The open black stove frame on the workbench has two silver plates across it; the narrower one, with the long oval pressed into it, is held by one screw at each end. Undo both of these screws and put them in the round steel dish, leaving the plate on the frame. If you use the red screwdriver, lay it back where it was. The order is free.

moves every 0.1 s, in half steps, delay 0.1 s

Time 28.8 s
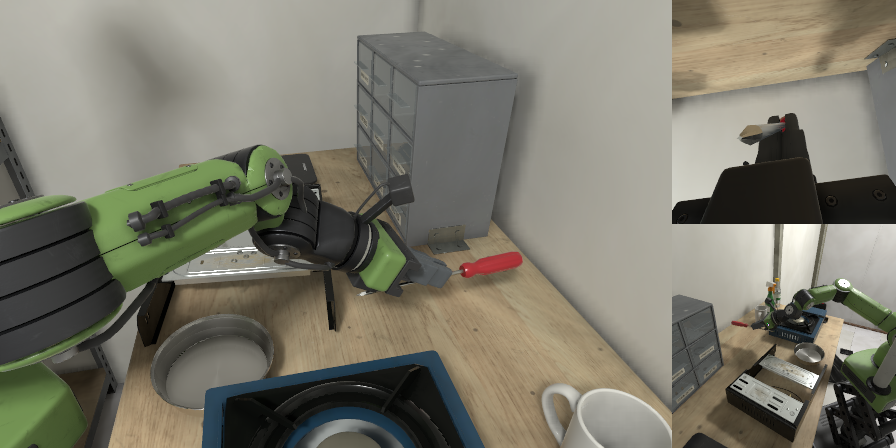C533 R530591364579554531463500593004e451538297

R440486528502462500500
R440488528502462500500e491504453
R442488526500462500500
R442488526500462500500
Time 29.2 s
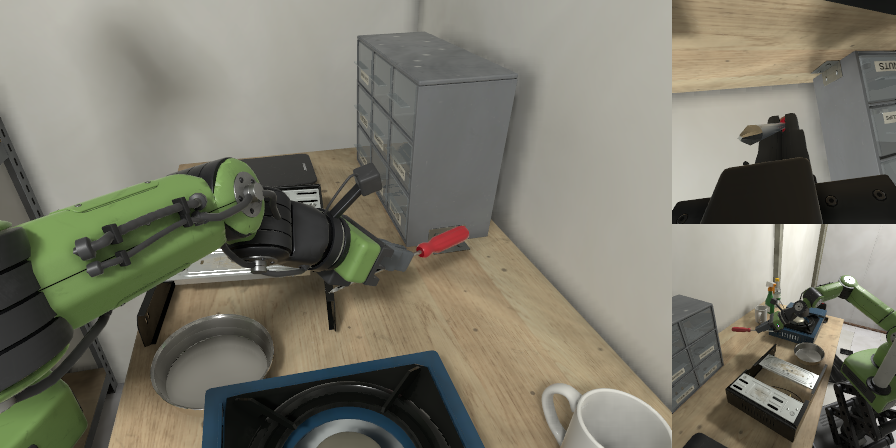C533 R518589370567554551439500579004e449537287

R442486526502462498500
R442488524502462500500
R444492521502462500500
R446494519500462500500
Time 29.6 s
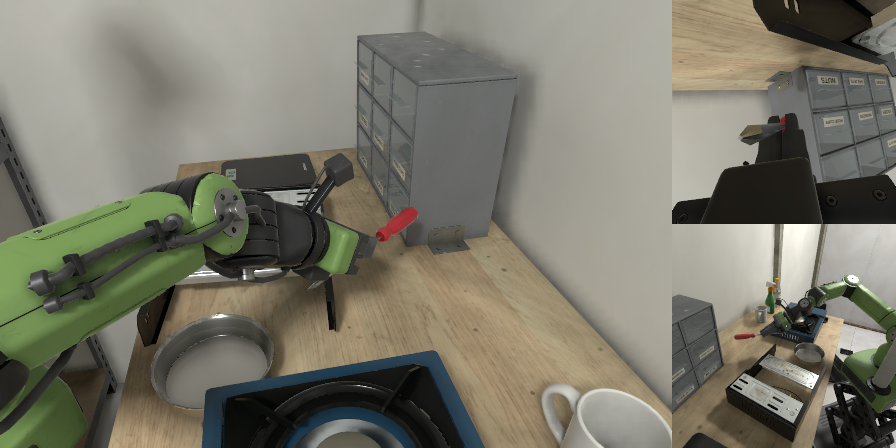C533 R506587375550553568419500559004e447538281

R447496517500464500500
R447496517502464500500
R447496515502462500500
R449496511500462500500
